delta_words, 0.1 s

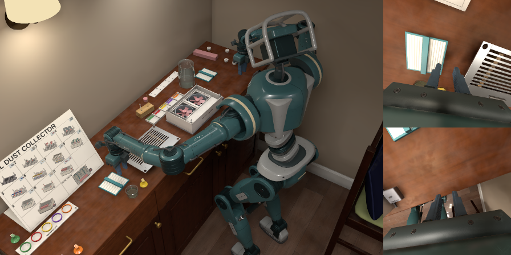R 226 1267 1733, 0 100 0, 69 0 72, 25. L -348 1313 1106, 1 100 1, 52 -1 86, 28. Base. Camera 1359, -2 70 72, 100 4 0

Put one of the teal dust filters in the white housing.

R right 0 L left 26 down 6 near 33 tipaway 0 B500500500
